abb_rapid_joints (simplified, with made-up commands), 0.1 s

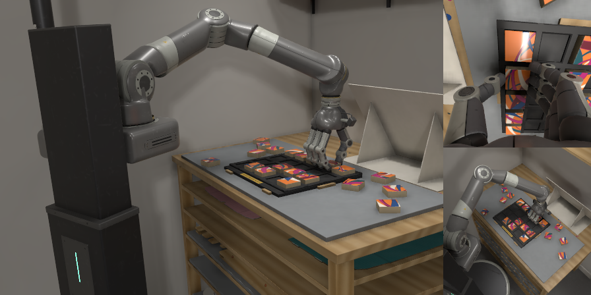R joints -6 68 -62 88 41 78 113, 572 -327 51, -3 1 -100, -91 42 3, 46, tips 0 -35 175, 30 31 178, 0 34 178, -30 34 178. Torso joints 828. Base. Camera -777 -997 482, 75 62 -24, 62 -78 -6
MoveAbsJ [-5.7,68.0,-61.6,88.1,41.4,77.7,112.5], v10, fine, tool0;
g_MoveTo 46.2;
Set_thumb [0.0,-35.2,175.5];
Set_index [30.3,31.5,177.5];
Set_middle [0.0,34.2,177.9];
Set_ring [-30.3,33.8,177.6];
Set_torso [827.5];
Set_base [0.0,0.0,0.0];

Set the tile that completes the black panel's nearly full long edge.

g_MoveTo 31.3;
Set_thumb [0.0,-34.2,175.5];
Set_index [30.3,30.9,177.6];
Set_middle [0.0,33.2,177.9];
Set_ring [-30.3,32.8,177.6];
Set_base [0.1,0.0,0.0];
